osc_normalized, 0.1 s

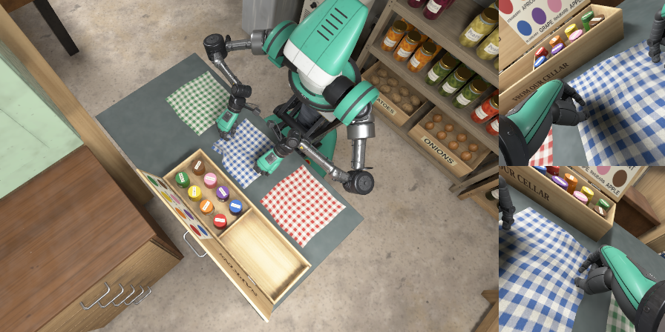R 504 -93 17, -1 15 -99, 100 3 0, 2, tips 15 37 124, 15 64 126, 6 43 75, -10 40 66, -21 39 59. L 502 96 17, -1 -14 -99, -100 3 0, 2, tips 16 -38 125, 15 -66 126, 6 -44 75, -10 -40 66, -22 -39 60. Base. Camera 922 387 1264, -29 -24 -93, -73 68 5

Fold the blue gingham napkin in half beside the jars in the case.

[-0.002, 0.000, 0.007, 0.000, 0.000, 0.000, 0.54, 0.000, 0.000, 0.000, 0.000, 0.000, 0.000, 0.000, 0.000, 0.000, 0.000, 0.000, 0.000, 0.000, 0.000, 0.000, -0.002, 0.001, 0.009, 0.005, 0.006, -0.007, 0.48, 0.000, 0.000, 0.000, 0.000, 0.000, 0.000, 0.000, 0.000, 0.000, 0.000, 0.000, 0.000, 0.000, 0.000, 0.000, 0.000, 0.000, 0.000]
